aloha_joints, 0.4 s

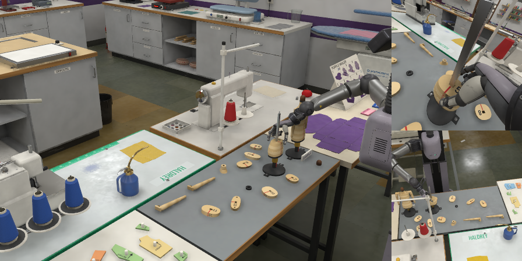R joints 104 51 56 102 91 19 -132, 536 -61 919, -11 50 -86, 98 22 0, 44, tips 13 0 105, 13 77 105, 5 38 58, -8 34 53. Torso joints 779. Base. Camera -324 1479 1795, 60 -67 -43, -75 -66 0
[1.808, 0.885, 0.984, 1.785, 1.597, 0.330, -2.305, 0.55, 0.013, 0.000, 0.105, 0.013, 0.077, 0.105, 0.005, 0.038, 0.058, -0.008, 0.034, 0.053, 0.779, 0.000, 0.000, 0.000]

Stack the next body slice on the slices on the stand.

[1.861, 0.907, 0.975, 1.809, 1.568, 0.372, -2.264, 0.55, 0.013, 0.002, 0.105, 0.013, 0.077, 0.105, 0.005, 0.037, 0.062, -0.008, 0.034, 0.055, 0.779, 0.000, 0.000, 0.000]
